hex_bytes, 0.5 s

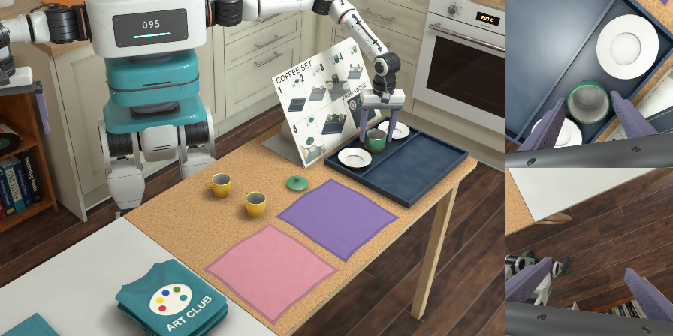R -586 857 1273, 0 100 0, -96 0 -27, 128. L 402 1094 1606, 0 100 0, -100 0 -2, 76. Base. Camera 1931, 0 61 80, 100 -1 0

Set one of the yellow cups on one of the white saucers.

80080080080080080000083C8526B380080080063C800800800
